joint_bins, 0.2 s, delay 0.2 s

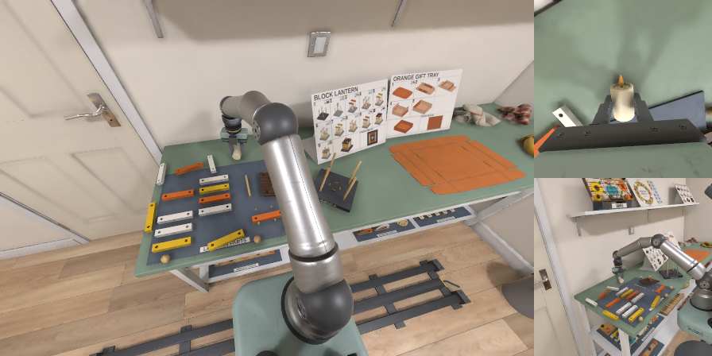R joints -7 46 9 68 -7 66 32, 671 126 31, 0 0 -100, -30 -96 0, 36. Torso joints 379. Base. Camera 9 133 588, 64 -15 -75, -22 -98 0

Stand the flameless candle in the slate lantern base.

123 126 118 131 136 126 171 61 128 128 128 128
